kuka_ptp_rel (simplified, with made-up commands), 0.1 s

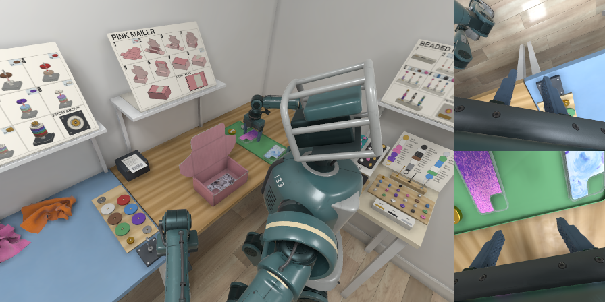R joints 81 101 -88 110 90 -83 -55, 310 -509 904, 0 1 -100, -89 45 0, 87. L joints 84 69 -82 131 86 -91 1, 358 255 943, 9 -1 -100, 87 49 7, 40. Torso joints 369. Base. Camera 144 528 1663, 22 -73 -65, -94 -33 5

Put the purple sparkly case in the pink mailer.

R: PTP_REL {A1 -0.20, A2 -1.49, A3 -0.42, A4 -6.56, A5 0.69, A6 0.59, A7 -5.13}
